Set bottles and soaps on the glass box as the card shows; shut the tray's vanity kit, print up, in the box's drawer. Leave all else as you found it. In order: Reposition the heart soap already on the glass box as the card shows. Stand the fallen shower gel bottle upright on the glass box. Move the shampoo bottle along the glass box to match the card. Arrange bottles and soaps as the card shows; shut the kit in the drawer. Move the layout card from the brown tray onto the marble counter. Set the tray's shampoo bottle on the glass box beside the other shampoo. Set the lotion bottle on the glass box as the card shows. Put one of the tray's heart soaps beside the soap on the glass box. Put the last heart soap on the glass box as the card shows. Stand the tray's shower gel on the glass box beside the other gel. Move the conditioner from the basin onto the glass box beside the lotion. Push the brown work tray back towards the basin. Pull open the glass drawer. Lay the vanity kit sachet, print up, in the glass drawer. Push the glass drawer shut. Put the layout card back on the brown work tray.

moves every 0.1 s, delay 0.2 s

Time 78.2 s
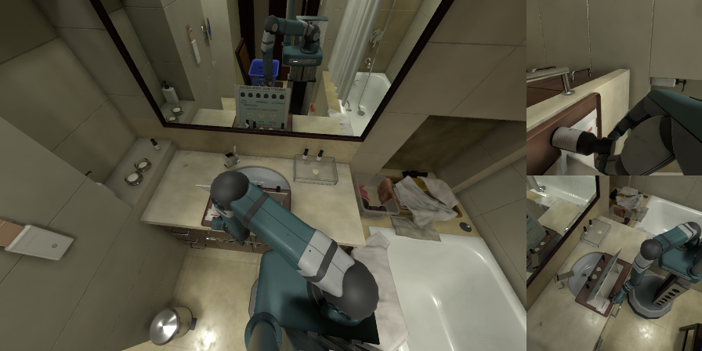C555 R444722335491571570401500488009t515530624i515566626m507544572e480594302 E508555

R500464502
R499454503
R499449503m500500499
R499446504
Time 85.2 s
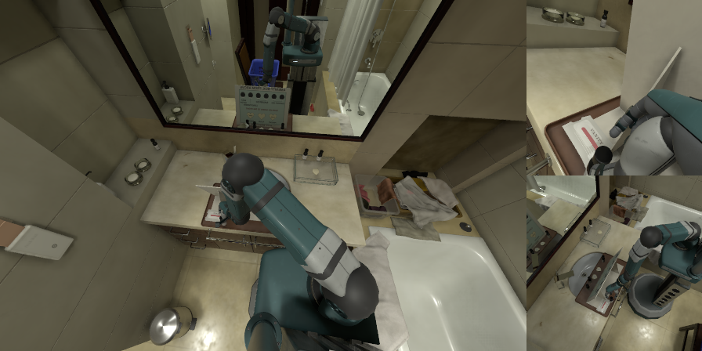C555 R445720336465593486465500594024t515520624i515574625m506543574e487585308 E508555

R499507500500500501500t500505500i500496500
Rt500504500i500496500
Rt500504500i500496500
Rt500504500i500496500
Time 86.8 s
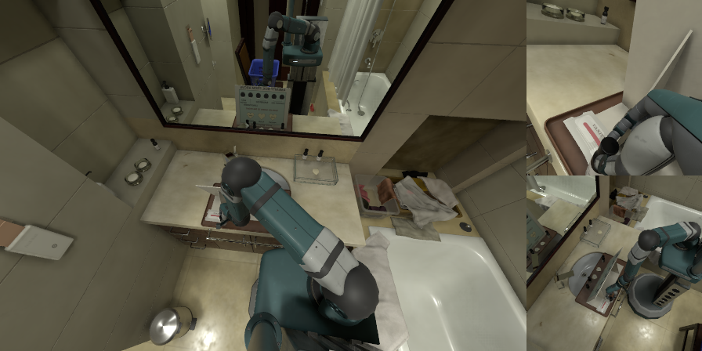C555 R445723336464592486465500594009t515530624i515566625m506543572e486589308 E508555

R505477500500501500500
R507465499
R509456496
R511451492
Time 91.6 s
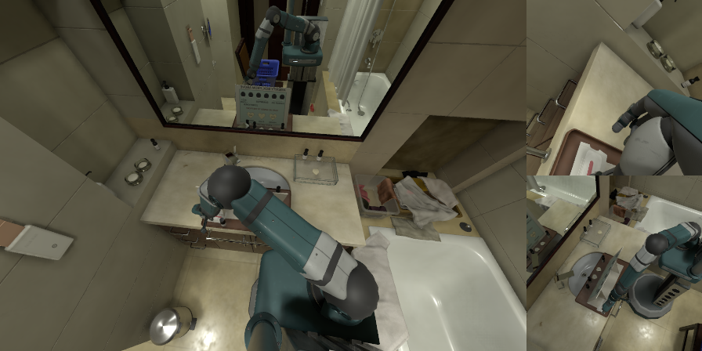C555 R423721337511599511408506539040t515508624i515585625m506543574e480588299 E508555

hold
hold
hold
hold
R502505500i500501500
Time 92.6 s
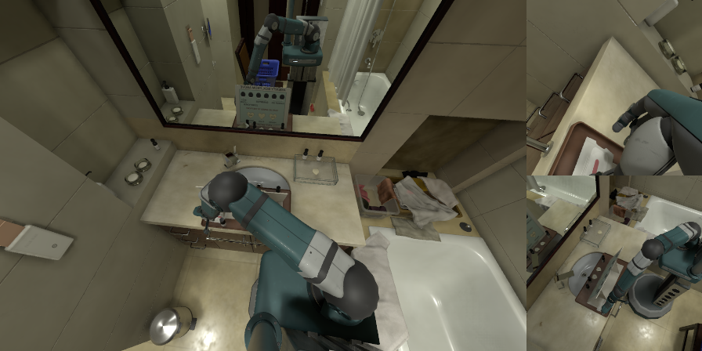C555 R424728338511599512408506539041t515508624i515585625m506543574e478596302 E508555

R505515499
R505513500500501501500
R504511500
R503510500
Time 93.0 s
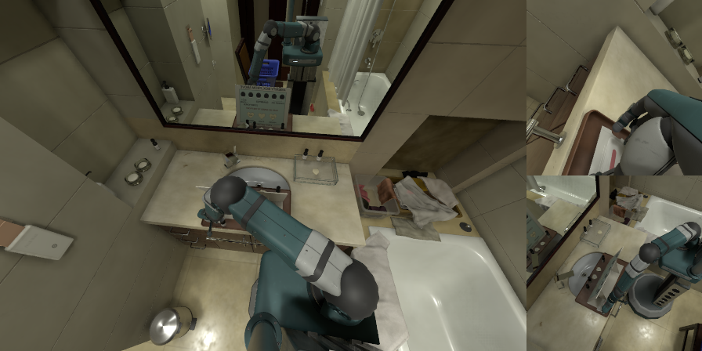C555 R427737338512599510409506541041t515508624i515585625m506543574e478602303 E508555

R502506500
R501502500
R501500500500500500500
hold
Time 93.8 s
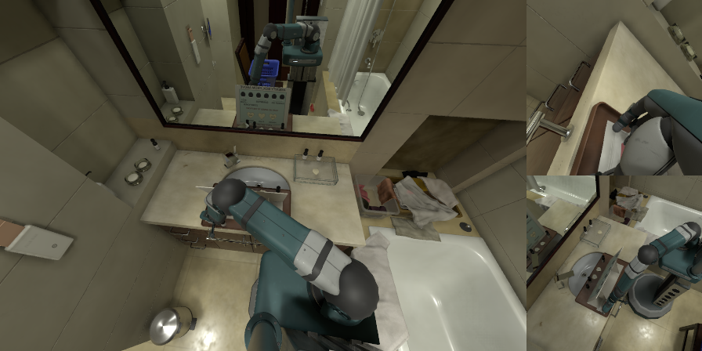C555 R428739338511599511409506541041t515508624i515586625m506543574e478604303 E508555

R501510500
R502510500
R502511500i502503501
hold
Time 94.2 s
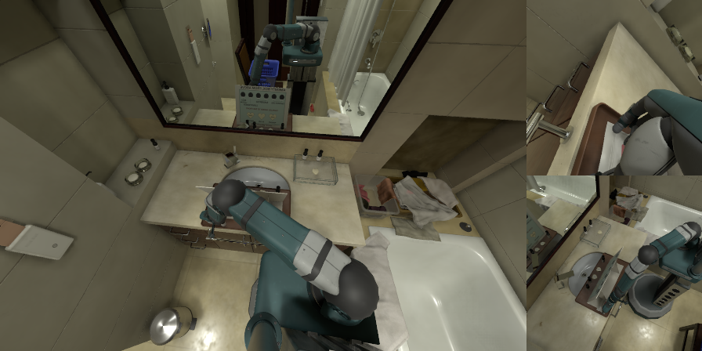C555 R426740338509599512409504541040t515508624i514583625m506543574e477606304 E508555

Ri502504501
Ri503505501
Ri503506501
hold
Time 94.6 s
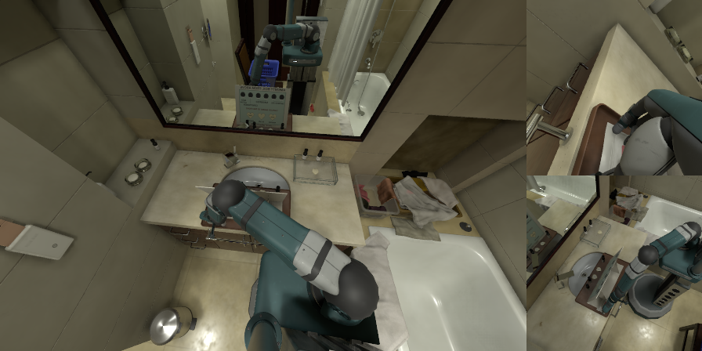C555 R426740338508599512409503541039t515508624i514582625m506543574e477606304 E508555

R504511499498499496500i503507501
R504511499499498496500t500499500i503508501
R504512499499497496500t500498500i504509501
R504512499499497496500i504509501
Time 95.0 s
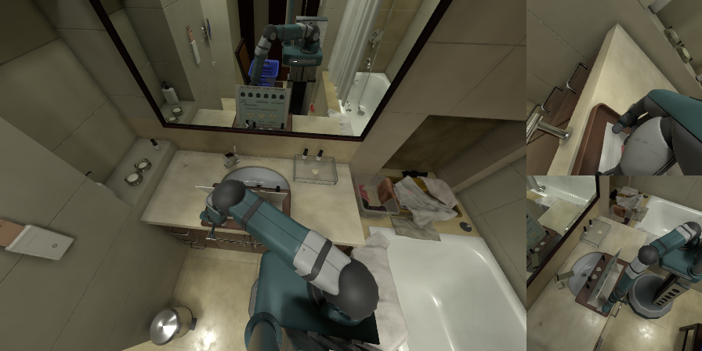C555 R426740338508599513409502541040t515508624i514584625m506543574e477605304 E508555

R505512499499497495500t500497500i504512500
R504512500499497495500
R504512500499498496500t500496500i505513499
R504512500499498496500t499496500i505513499
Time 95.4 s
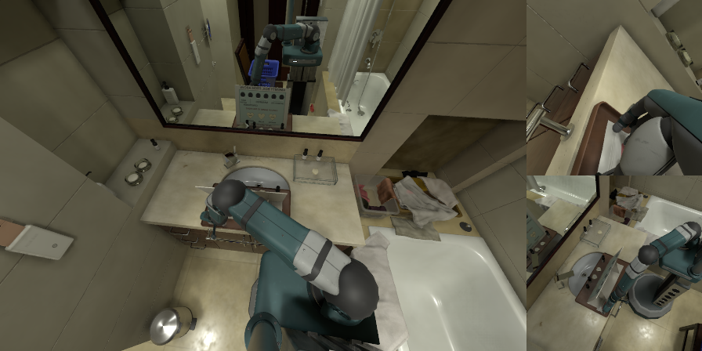C555 R427740338509598515407502538044t516506624i514587626m506543574e476605304 E508555

R504511500499498495500t499494500i506514499
R503511500499497495500i506514499
R503512500t498494499i506515498
R503512500499498495500t498492499i506517498
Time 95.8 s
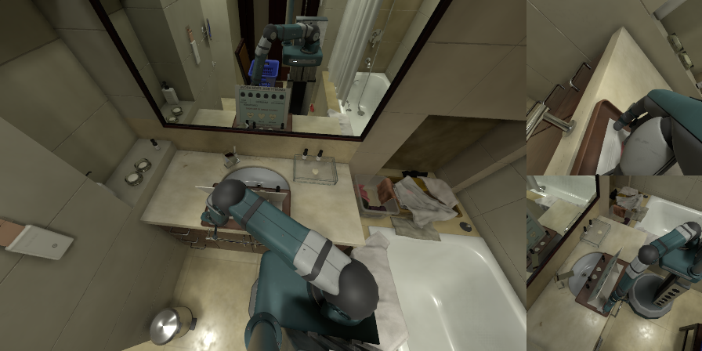C555 R428740338509598518407502536049t516502625i515591626m506543574e477605304 E508555

R503512500499497495500t498492499i507517497
R503512500t498491499i507518497
R503512501499498496500t498493499i507515496
R502511501499498496500t499495499i507515496
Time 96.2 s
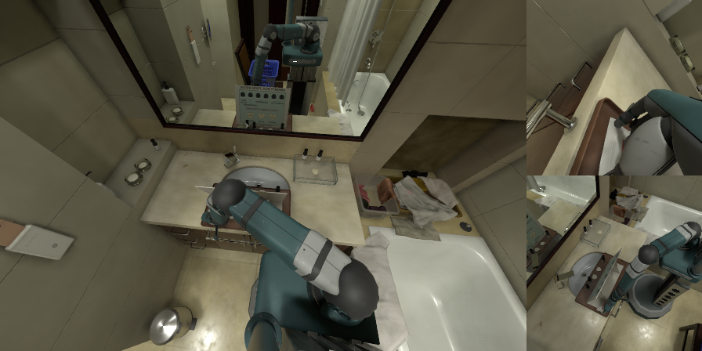C555 R429740338509598519406502534058t515497624i515596626m506543574e476605304 E508555

R501511501499498495500i507515496
Rt499499500
R499511502t499500500i507511496
R498511502497500496500t499503501i505506498
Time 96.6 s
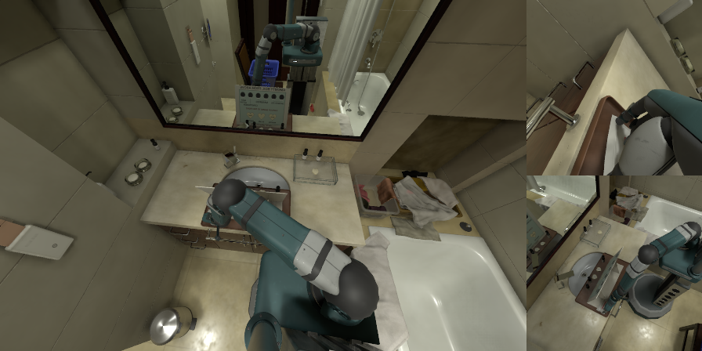C555 R430741338509597521405502533066t515491623i515602625m506543574e477605304 E508555

R498511502t500508502i501496502m500500499
R498511502497501496500t501521503i501482504m500500497
Rt502530502i502472503
Rt503541497i504458500m500500497
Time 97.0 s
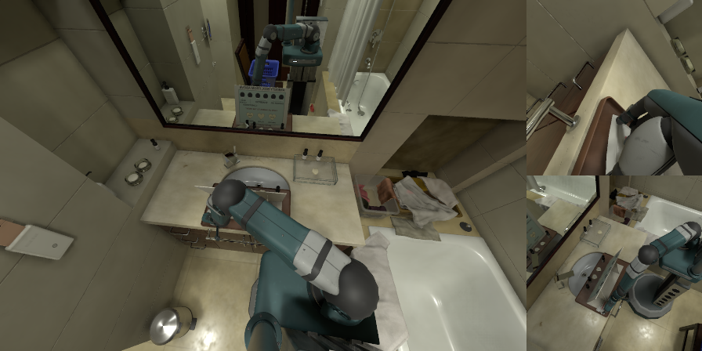C555 R429741338509598520406502533061t514495625i514600625m506543574e476605304 E508555

Rt503538497i504460499m500500497
Rt504531495i504462498m500500497
Rt503522491i505460490m500500497
R511515500t501505496i505469493m500500497
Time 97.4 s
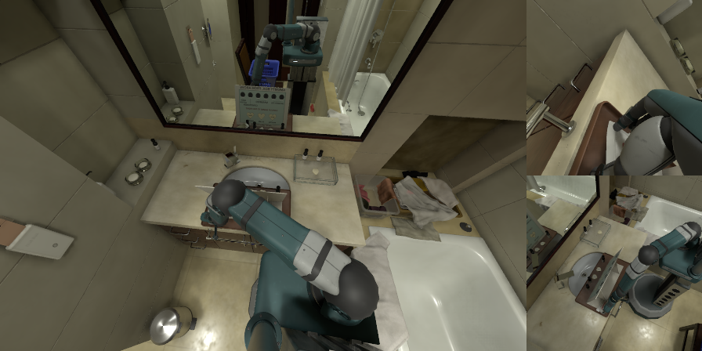C555 R427740338508598520406501533019t516531624i513587628m506543570e477605303 E508555

Rt499491500i504480495m500500497
Rt498495503i503481496m500500497
R511514498t498491504i502488499m500500497
R510513498497500495500t498493503i501489500m500501498
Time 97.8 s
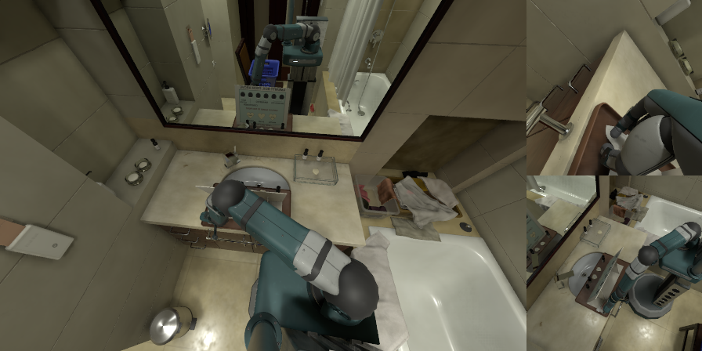C555 R427740338508598520406501534007t517537620i514577625m506543566e477605304 E508555

R510514499m500500502
Rm500500505
R509514500m500500506
Rm500500505
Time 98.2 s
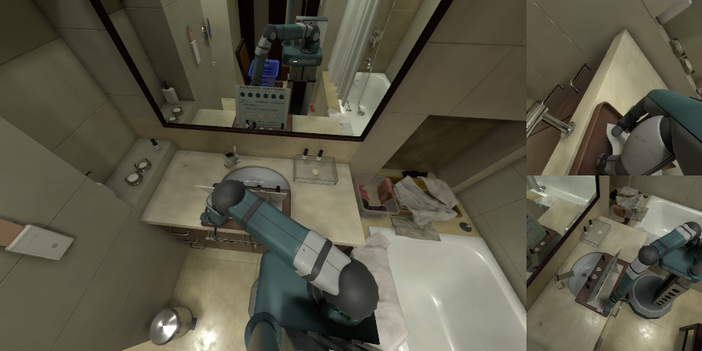C555 R427740338508598520406501533016t515530624i513579626m506544565e477605304 E508555

Rm500500504
hold
hold
hold
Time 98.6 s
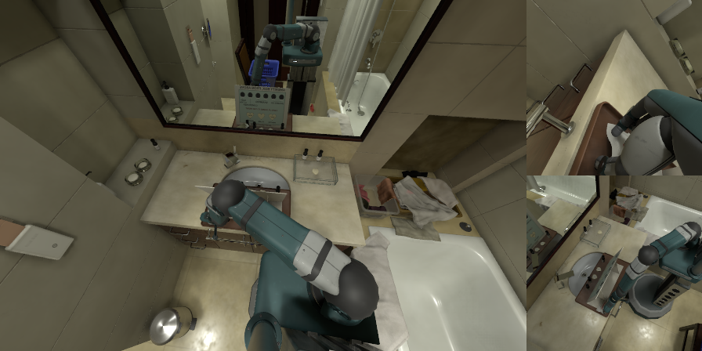C555 R427740338508598520406501533017t515529624i513579626m506543572e477605304 E508555

hold
hold
hold
hold
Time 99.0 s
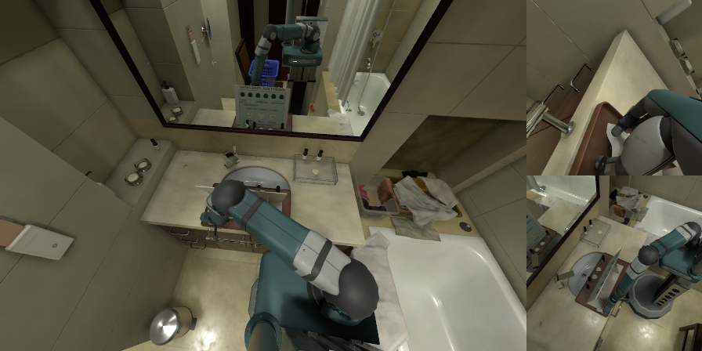C555 R427740338508598520406501533017t515529624i513579626m506543572e477605304 E508555

hold
hold
hold
hold
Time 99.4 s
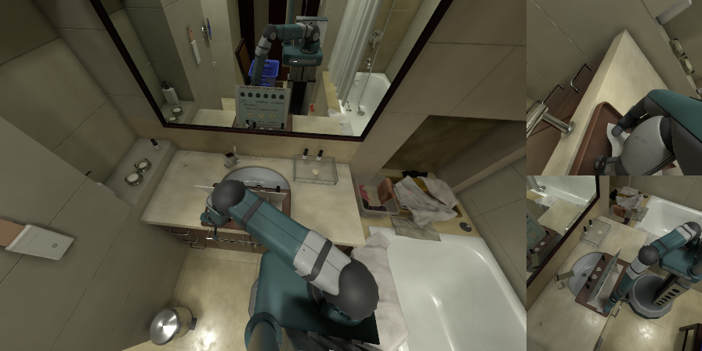C555 R427740338508598520406501533017t515529624i513579626m506543572e477605304 E508555

hold
hold
Rt500482501i502504500m500500502
Rt500470500i502518499
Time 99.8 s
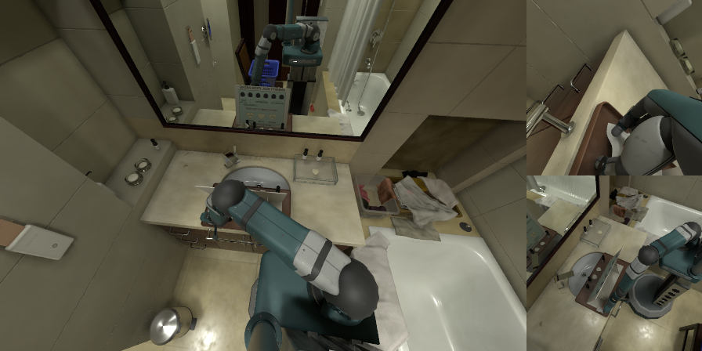C555 R427740338508598520406501533017t515529624i513579626m506543572e477605304 E508555

Rt500471500i503521499
Rt501474499i504522499
Rt501490499i505521498
Rt500498500i506522498
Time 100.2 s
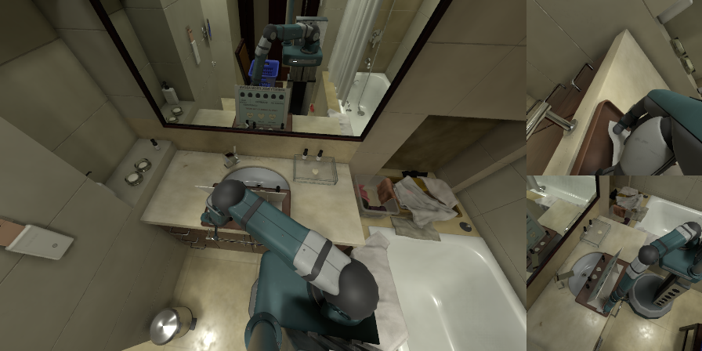C555 R428740338509598519406502534050t515499625i513586625m506543574e476605304 E508555

Rt500502500i507523497
Rt500502500i508524496
Ri508521494
Rt500501500i508517494
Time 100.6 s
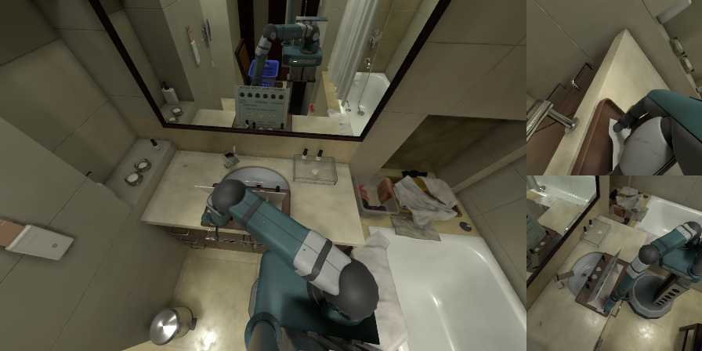C555 R428740338508598519406501534055t515497624i514592627m506543574e476605304 E508555

Rt500505501i504507498
Rt500518501i501488503m500500498
Rt501531499i501472503m500500497
Rt502537497i502465502m500500497
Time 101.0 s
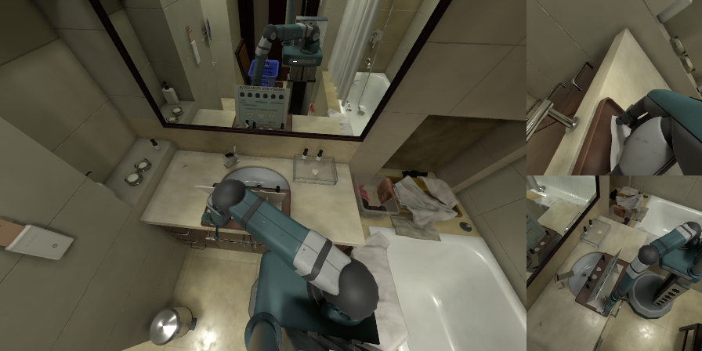C555 R429741338509598519406502534058t515498624i515600625m506543574e476605304 E508555

Rt503530497i503469501m500500497
Rt502518496i503476497m500500497
Rt499469501i501514496m500500502
R512514499t499465502i502516495m500499503
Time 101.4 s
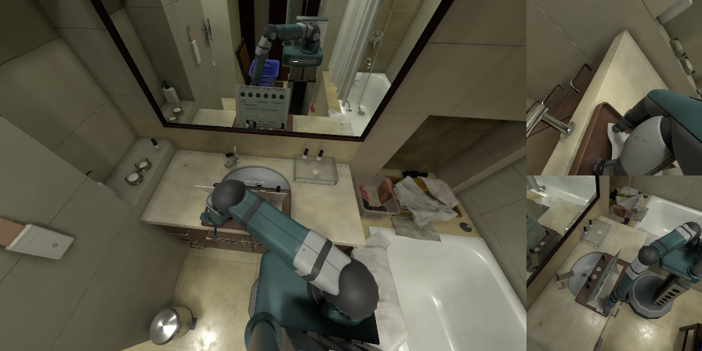C555 R427740338508598520406501533015t516534622i514585628m506543570e477605303 E508555

Ri503511496m500500505
R507513501t500472500i504509497
Rt501476498
Rt501481497
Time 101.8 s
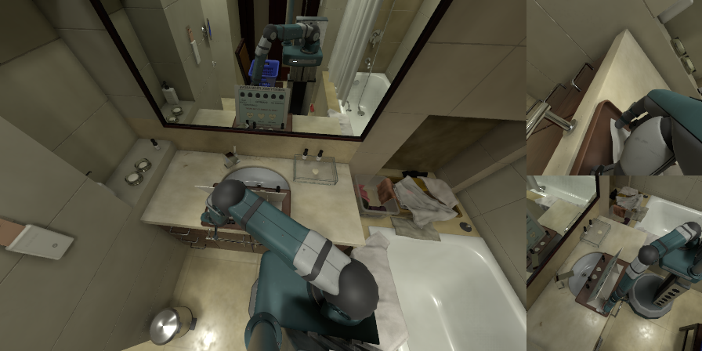C555 R428740338510598519406503534043t514511625i514595624m506543574e477605304 E508555

Rt501488498i504504501
Rt500501501
Rt500507502i505503502
Rt499509502i505502502
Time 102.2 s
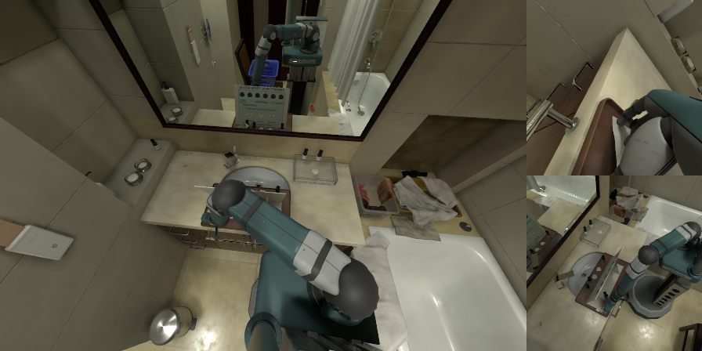C555 R428741338509598519406502534066t516489623i514597623m506543575e476606304 E508555

hold
hold
Ri506502501
Rt500501500
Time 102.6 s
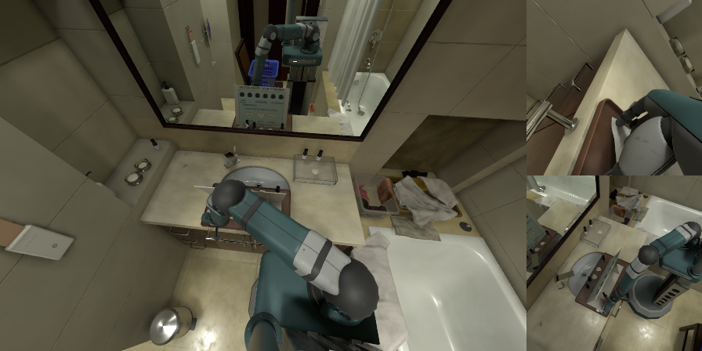C555 R428741338508598519406501534057t515497625i514596625m506543575e476605304 E508555

hold
Ri506502501
hold
Ri507502501
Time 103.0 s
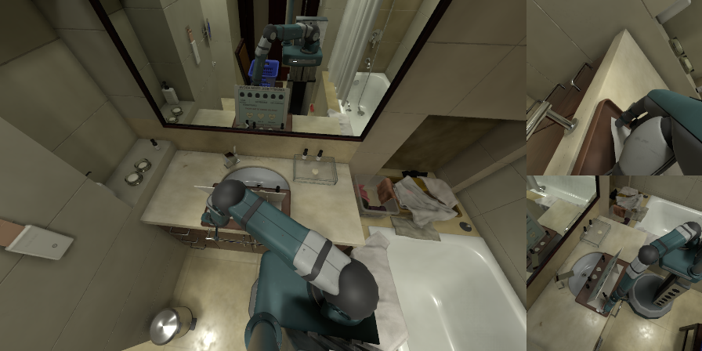C555 R428740338508598520406501534056t515498625i514596625m506543575e476605304 E508555

Ri507502500
hold
hold
R503513501
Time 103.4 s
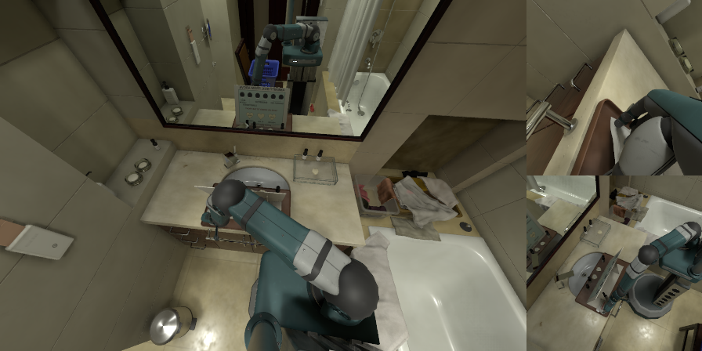C555 R428740338508598520406501534056t515498625i515596626m506543575e476605304 E508555

Ri506501500
hold
hold
hold
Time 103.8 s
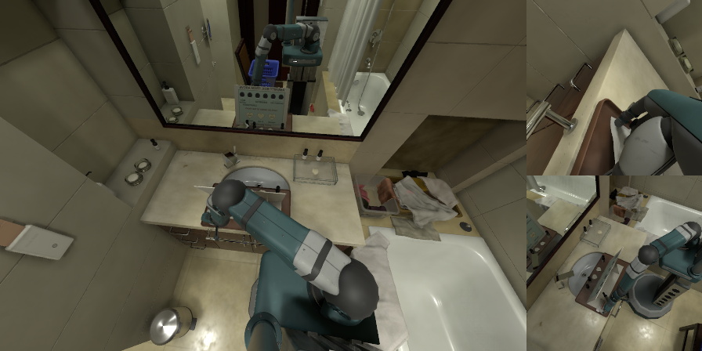C555 R428740338508598520406501534056t515498625i515596625m506543575e476605304 E508555

Ri506500501
hold
hold
hold
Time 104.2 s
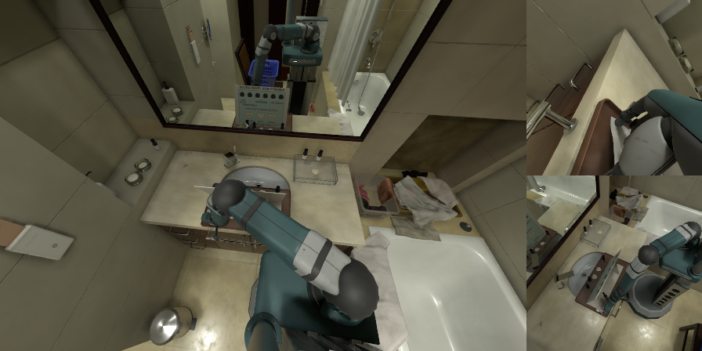C555 R428740338508598520406501534056t515498625i515596625m506543575e476605304 E508555

Ri506500501
Ri506499501
hold
hold
